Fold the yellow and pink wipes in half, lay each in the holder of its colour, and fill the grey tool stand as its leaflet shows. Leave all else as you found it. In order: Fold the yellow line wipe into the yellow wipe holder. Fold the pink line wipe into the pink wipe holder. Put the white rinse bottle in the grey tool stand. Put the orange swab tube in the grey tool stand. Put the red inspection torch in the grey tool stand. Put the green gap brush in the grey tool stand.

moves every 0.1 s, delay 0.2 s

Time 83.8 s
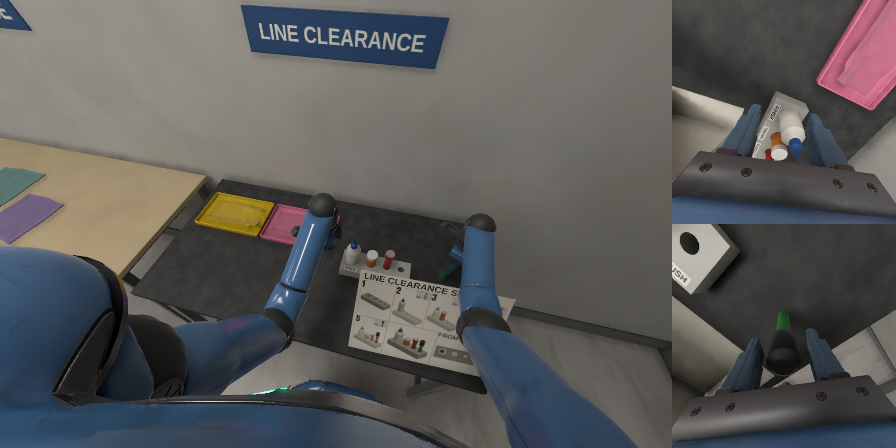C552 R603699361500600500569500572054e575634286 L493678365504599509498491600056e463648290

hold
hold
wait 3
R500490500
R498480500
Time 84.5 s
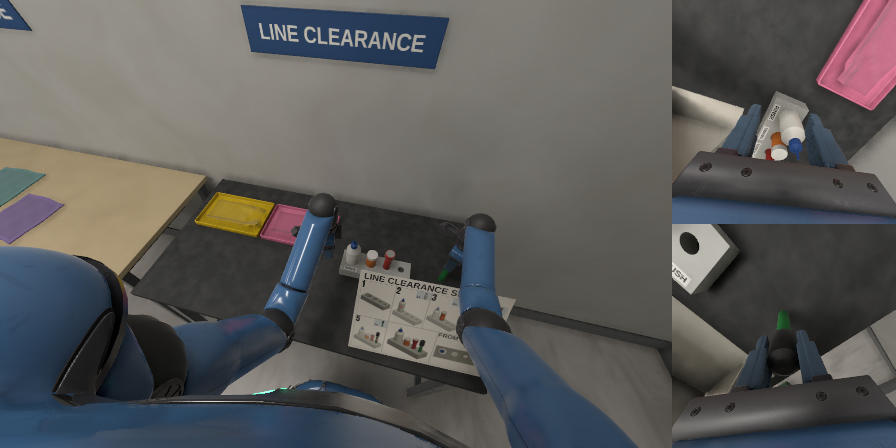C552 R603699361500600500569500572033e575634286 L493678365504599509498491600056e463648290

R487477501
R475478503
R464480504
R457482505
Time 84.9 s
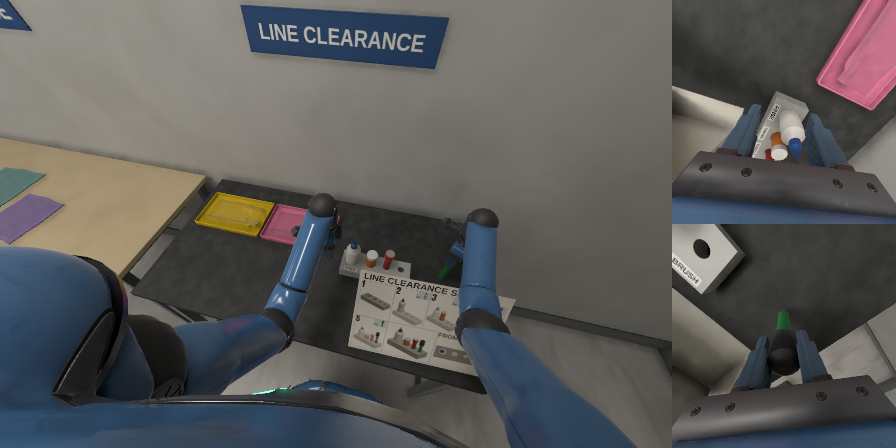C552 R598690362500600501569499572033e572635286 L493678365504599509498491600056e463648290

R454484505
R454485506
R455487506500501501500
R459490505
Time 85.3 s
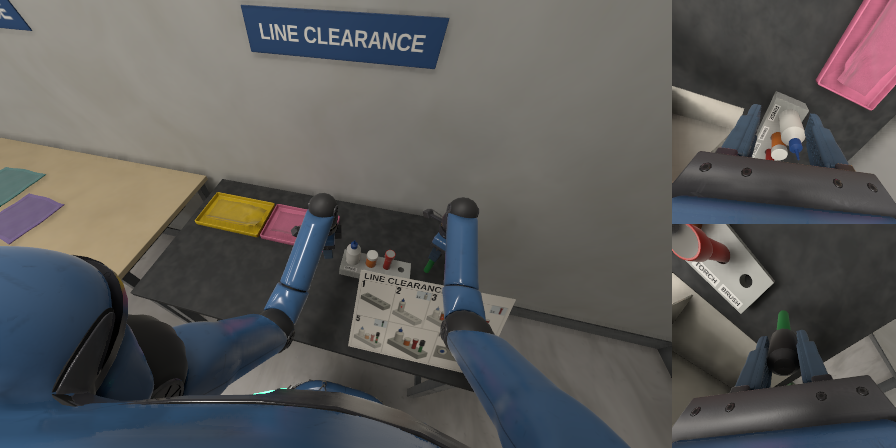C552 R578683364501600500569499572033e565637286 L493678365504599509498491600056e464648290

R468498504
R478506503
R489512501
R498514500
